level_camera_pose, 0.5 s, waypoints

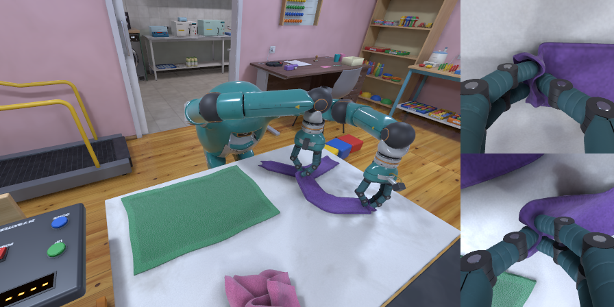R 254 436 571, 3 100 -2, 82 -4 -57, 0, tips 0 -7 147, 12 5 147, -12 5 148. L 455 501 495, -1 100 -8, -100 -1 0, 2, tips 0 8 145, 12 -7 147, -12 -15 147. Base. Camera 1279, 2 55 83, 100 -3 0
R564609393503600498582496443000t500500500i500500500m500500500 L614625374499600492400499500002t500500500i500500500m500500500 B500500500

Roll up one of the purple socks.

R563609393t500520490i500486493m500484492 L613620374499600493400499500000t500499499i500503500m500509500
